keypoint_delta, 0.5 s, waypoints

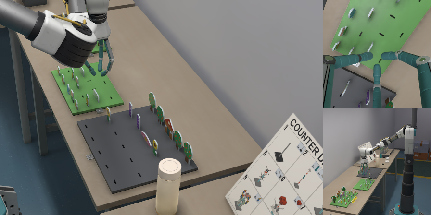R -160 1024 1544, 0 100 3, 91 -1 42, 19, tips 0 -16 199, 13 8 199, -13 8 199. Base. Camera 1124, 3 60 80, 100 -5 0

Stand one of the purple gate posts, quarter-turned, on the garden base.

R613517397499500493500501492t500500500i500501500m500500500 B500500500
